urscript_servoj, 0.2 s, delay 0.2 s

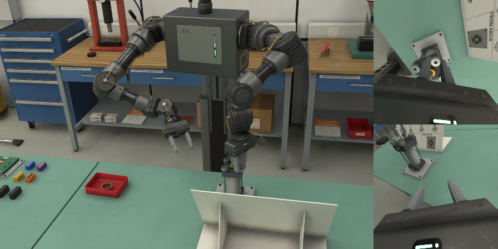R joints 65 18 -125 116 32 -55 -116, 453 53 128, 60 63 -50, 72 -69 0, 58. L joints 104 35 -129 88 -59 12 -150, 568 341 170, 0 0 -100, 92 -39 0, 23. Torso joints 803. Camera 1760 751 1018, -79 -41 -47, -43 90 -6
servoj([1.1407, 0.3136, -2.1739, 2.0191, 0.5544, -0.9515, -2.0308]) # right
rq_move(121) # right
servoj([1.8081, 0.6073, -2.2567, 1.5385, -1.0251, 0.2113, -2.6241]) # left
rq_move(201) # left
set_torso([0.803])

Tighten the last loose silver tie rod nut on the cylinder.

rq_move(167) # left
